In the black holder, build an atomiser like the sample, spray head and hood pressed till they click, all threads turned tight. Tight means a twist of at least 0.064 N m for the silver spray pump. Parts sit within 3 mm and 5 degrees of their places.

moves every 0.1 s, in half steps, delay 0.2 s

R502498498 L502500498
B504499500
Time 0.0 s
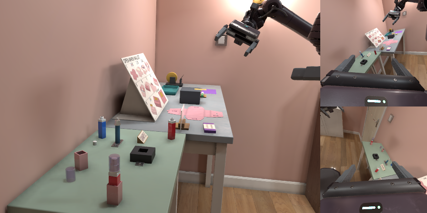C514 R566505511444546431418459539110e672503536 L575518383458513590586537535110e672542315

B515497500
B529495500
R490504501 L490502501 B540493500
B547491500
B549491500
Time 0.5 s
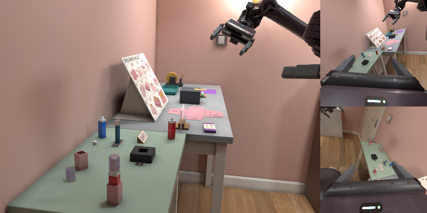C514 R559504512444546431418458539110e665503537 L568518383458513590586538535110e665541315

B545492500
B537493500
B525495500
B511498500
hold
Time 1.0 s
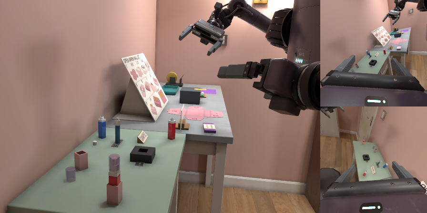C514 R532505513444546431418459539110e641503538 L541518384458513590586537535110e640541317

hold
hold
hold
hold
hold
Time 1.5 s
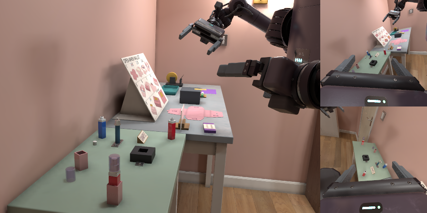C514 R533504513444546431418459539110e638503538 L542518384458513590586537535110e638542317

hold
hold
hold
R489508487502502496460
R474520472503506492460
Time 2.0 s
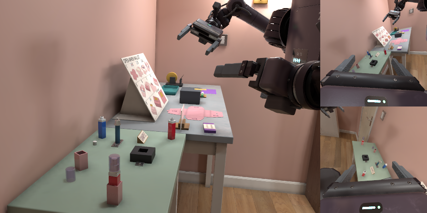C514 R531505513444546431418459539110e638502538 L541518384458513590586537535110e637541317

R459534455505508488460
R448542444507510485500
R441546438507510485460
R439548436507510485460e438488531
R439550434507510485465e426484531
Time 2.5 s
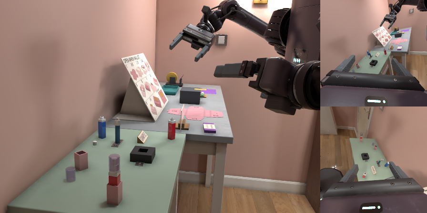C514 R521513502445555437416466543086e632502541 L540518384458513590586537535110e637541317

R437550434507510485500e416474530
R439550434507510485500e406468527
R439550434507510485500e395470520
R439550434507510485500
R439550434507512485500
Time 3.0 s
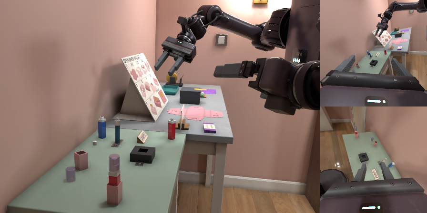C514 R503527485449566445416475548044e610496550 L540518384458513590586537535110e637541317

R439550434507512485500
R439550436507510485500
R439550436507510485500
R439550434507510487500
R441552434507510487500e388484444
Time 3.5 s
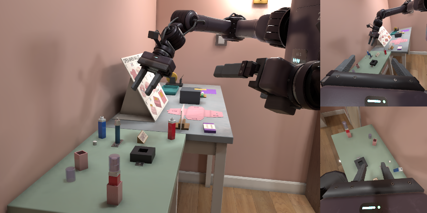C514 R486542467455576454418484555044e577488549 L540518384458513590586537535110e638542317

R441552436507510485500
R441550436507510485500
R441552436507510485500
R441550436505510486500
R443550438505510486500
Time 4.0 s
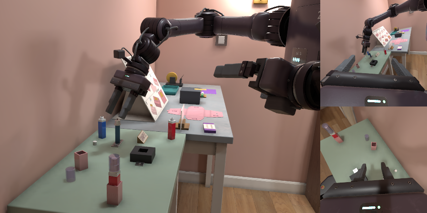C514 R469556449462585463422492562044e547485532 L540518384458513590586537535110e638541317

R448548444507510485500
R457544453507510485500
R471532466505508490500
R485520481503506492500
R494508494502504496500
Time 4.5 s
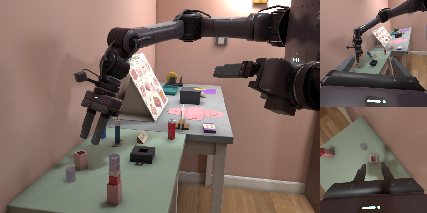C514 R454570434472592472427499568044e528488505 L540518384458513590586537535110e638541317

R500502500
hold
hold
hold
hold
hold
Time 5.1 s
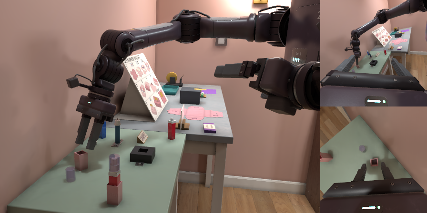C514 R453572432474593473428500570044e525490498 L540518384458513590586537535110e638541317

R504498504
hold
hold
hold
R498512498
R494526496
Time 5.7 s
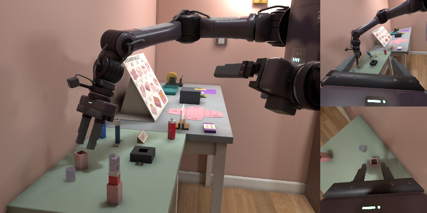C514 R453572432474593473428500570044e525490499 L540518384458513590586537535110e638541317

R494532494
R494526494
R496520496
R498514496
hold
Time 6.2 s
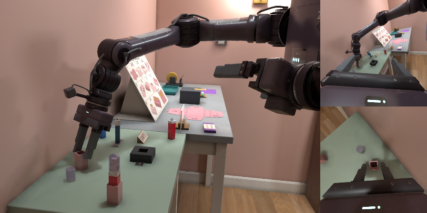C514 R451579431474593473428500570044e525493496 L540518384458513590586537535110e638541317

R502502502
R502498502500500500460
R502498502500500500460
R502498502500500500460
hold
R502498502500500500460
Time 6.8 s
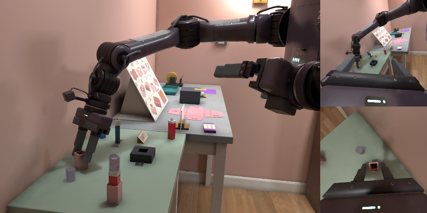C514 R450580430474593473428500570044e524494494 L540518384458513590586537535110e638541317

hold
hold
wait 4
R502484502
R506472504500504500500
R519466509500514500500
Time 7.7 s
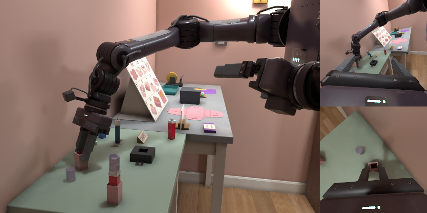C514 R450580430474593473428500570025e524494494 L540518384458513590586537535110e638541317

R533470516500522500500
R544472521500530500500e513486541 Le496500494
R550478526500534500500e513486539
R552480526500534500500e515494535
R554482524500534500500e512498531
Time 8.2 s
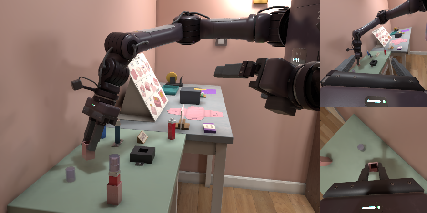C514 R456573433470593478440500580026e526490502 L540518384458513590586537535110e638541317

R554484524500534500500
R552486526500534500500
R554488526500534498500
R554488524500534498500
R554490526500536500500
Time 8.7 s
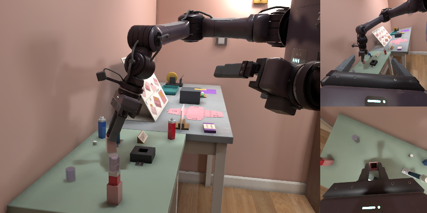C514 R471568440464593489470500595025e531489511 L540518384458513590586537535110e638541317

R556492526500536500500e504484506
R556494526500534500500e500466498
R554498524500532498500e500460494
R541508519500526498500e497470490
R527518512500516500500e495484488
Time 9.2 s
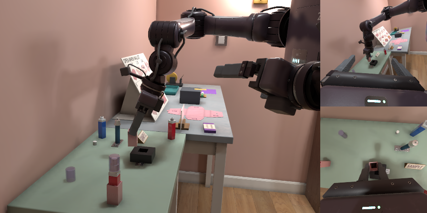C514 R485566447462593501502500600025e533485515 L540518384458513590586537535110e638541317

R512524505500508500500e495498492
R504524504e496508494
R502516502
hold
hold
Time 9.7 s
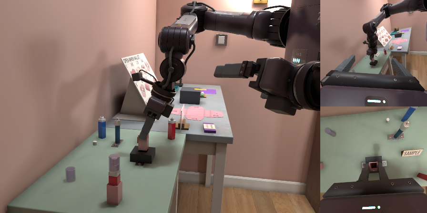C514 R491571450463593506516500599025e532481513 L540518384458513590586537535110e638541317

hold
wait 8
R502496500500500502500
R502494500502500504500
R502496500502500504500
R502504502
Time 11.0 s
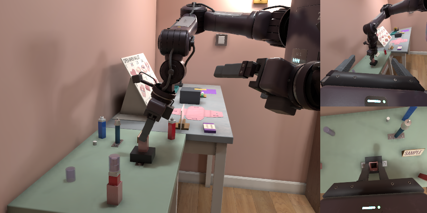C514 R492571450463593506516500599025e532482513 L540518384458513590586537535110e638541317

R502508502
R500510502
R502510502
R502508500
R502508500
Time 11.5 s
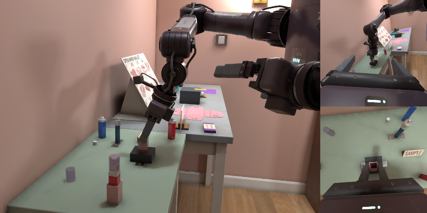C514 R491573450461592507516499599025e531482512 L540518384458513590586537535110e638541317

R502510500
R502510502
R502510502
R502506502
hold
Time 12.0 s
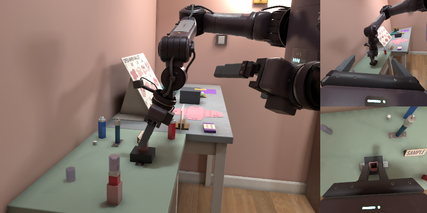C514 R492576449461592507516499599025e531484512 L540518384458513590586537535110e638541317

hold
R502502502500500500515
hold
hold
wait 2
R502498500
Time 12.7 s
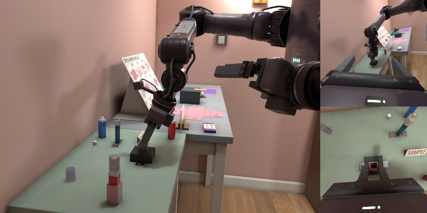C514 R492577450461592507516499599035e531484512 L540518384458513590586537535110e638541317

hold
hold
hold
R508482501
R516466501500502500497
R523460510498510500500e506470506
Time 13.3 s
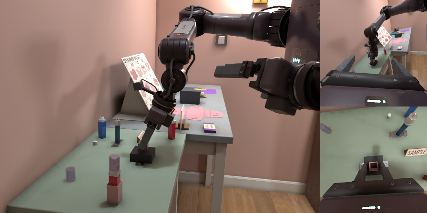C514 R492576450461592507516499599040e531485512 L540518384458513590586537535110e638541317

R530462526498518498500e511456507
R539462547500524496500e519444515
R547466567500528496500e532440530
R550472581498530496500e543460545
R551478591498532496500e554470556
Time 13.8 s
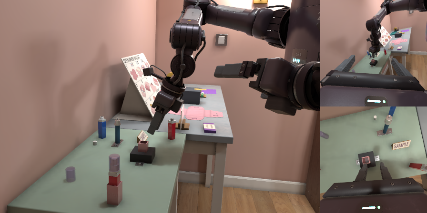C514 R500566457464593511530500595037e534475514 L540518384458513590586537535110e638541317

R549486595498532496500e561488562
R549490591498530496500e565510568
R544498585500530496500
R535504574500528496500
R522508553500524496500
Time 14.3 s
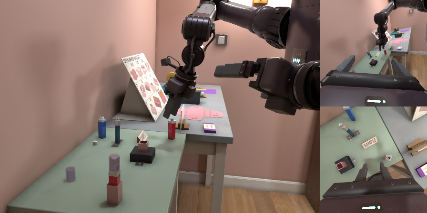C514 R513562481472594518557501582037e550469531 L540518384458513590586537535110e638541317

R512510531500520496500
R505508514500512498500
R502502504
hold
hold
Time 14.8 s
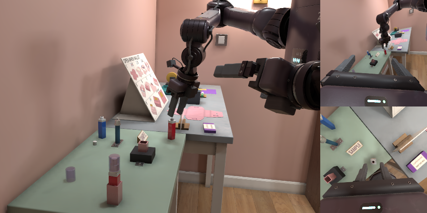C514 R517564491478595522571500571037e559474539 L540518384458513590586537535110e638541317

hold
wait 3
R502500498
hold
hold
R502498500
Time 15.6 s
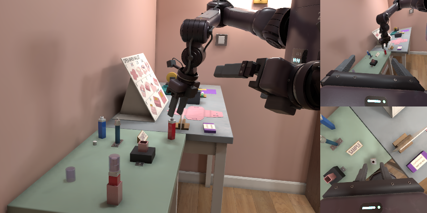C514 R517564491478595522570500571037e559474539 L540518384458513590586537535110e638541317

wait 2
R498516504
R495532508500502500500
R493538511
R492534507
R494526506
R498518504
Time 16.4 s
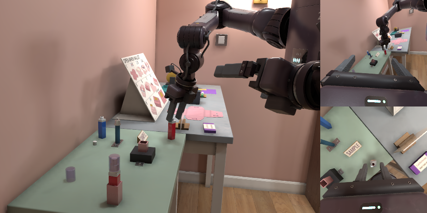C514 R516570493478595522571500570037e558476539 L540518384458513590586537535110e638541317

R500508502
hold
R502498500
R502498500500502500463
hold
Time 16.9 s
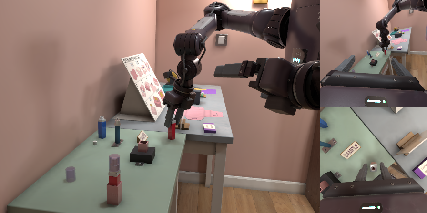C514 R514574494478595522571500570037e557478539 L540518384458513590586537535110e638541317

R502500500
Re498492498
hold
hold
hold
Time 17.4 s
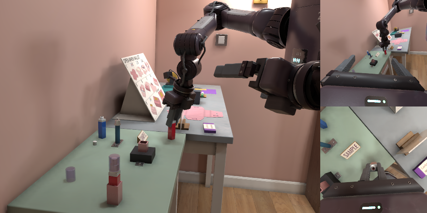C514 R514574494478595522572500570020e557477538 L540518384458513590586537535110e638541317

hold
R502484498500498500500
R500470496500496500500
R491464481500488500500
R481464463500480500500
R470460440502472502500
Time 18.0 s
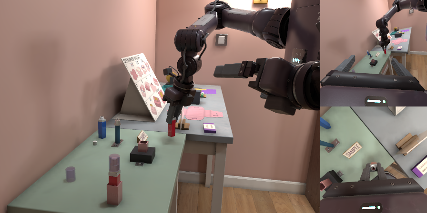C514 R514570493478595522570500572019e558476539 L540518384458513590586537535110e638541317

R461458425500470502500
R458462415500470500500e450460443
R458464413500468500500e451462437
R456466411500468500500e456470439
R456470411498468500500e460478439
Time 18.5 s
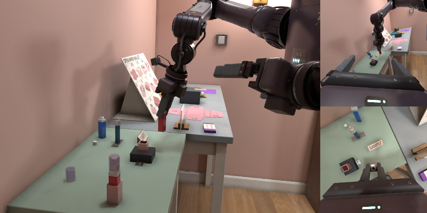C514 R504560474472595516548499588019e547468528 L540518384458513590586537535110e638541317

R460478419498468500500e466484444
R465486430498470500500
R476498452500478500500
R486512473500486500500
R495520488498492502500
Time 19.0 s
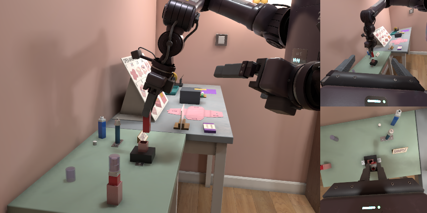C514 R492554452470595507521500598019e537462513 L540518384458513590586537535110e638541317

R500524498
hold
R502504504
hold
hold
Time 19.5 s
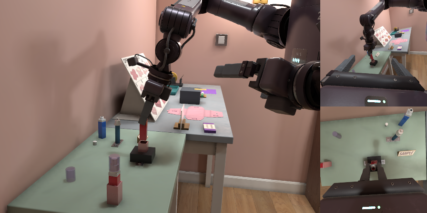C514 R491559449469595505516500599019e535464510 L540518384458513590586537535110e638541317

R502498500
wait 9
R502500502
R502502502
R502506502
R502508502
R502508502
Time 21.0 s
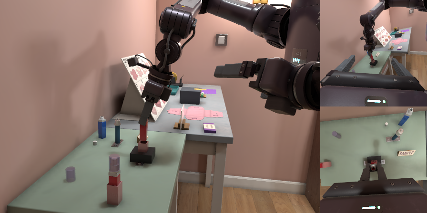C514 R491559449469595505516500599019e535465510 L540518384458513590586537535110e638541317

R502508502
R502510502
R502510500
R502508500
R502510502
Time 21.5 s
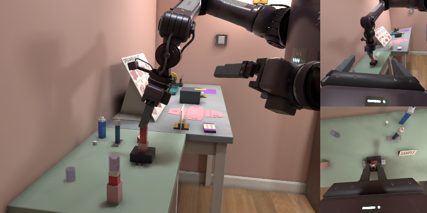C514 R491562450469595505516500599019e534466510 L540518384458513590586537535110e638541317

R502510502
R502510502
R502508500
R502508500
R502508502
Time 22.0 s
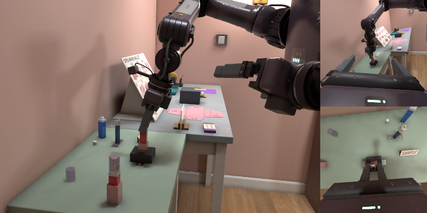C514 R491565450469595505516500599019e533468509 L540518384458513590586537535110e638541317

R502510502
R502510502
R502510502
R502508502
R502508502
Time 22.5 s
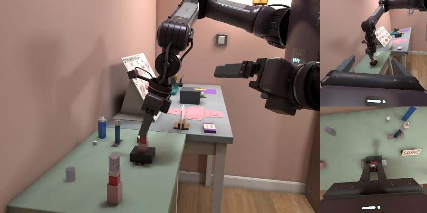C514 R491568449469595505516500599019e533469509 L540518384458513590586537535110e638541317

R502510500
R502510500
R502508502e497498492
R502502502
hold
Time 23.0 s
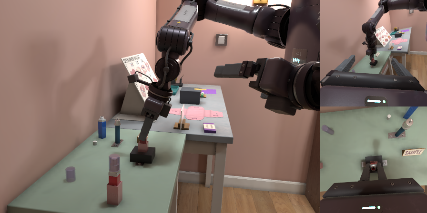C514 R491571449469595505516500599019e532471508 L540518384458513590586537535110e638541317

hold
R502498500500500500515
hold
hold
R502500502
hold
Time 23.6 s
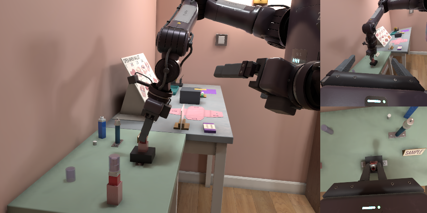C514 R491572449469595505516500599022e532470508 L540518384458513590586537535110e638541317

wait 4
R502498502
hold
hold
R508480501
R512462501
R514454501500498500500
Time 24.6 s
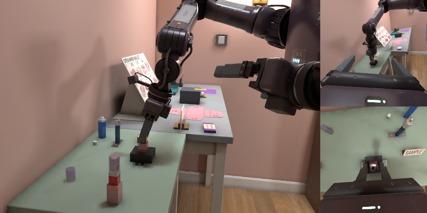C514 R491571450469595505516500599034e532470508 L540518384458513590586537535110e638541317

R512454503500494498504
R501460514501484492500
R486466527503474488500
R469474542503470486500
R458482553503470486500
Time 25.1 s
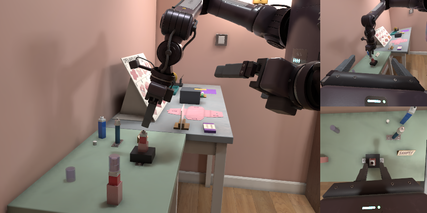C514 R493560451472596503507499600034e536465512 L541518384458513590586537535110e638541317

R454490557503468486500
R452494560503468486500e504492502
R452498558503468486500e495494490
R452502556503468486500
R454508553503468486500e478518477
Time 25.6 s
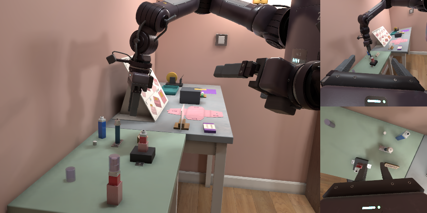C514 R480556466486599499477497597038e540464517 L540518384458513590586537535110e638541317

R457514549503470488500e474522472
R471516536503474488500
R485514521503478492500
R497508508502488496500
hold
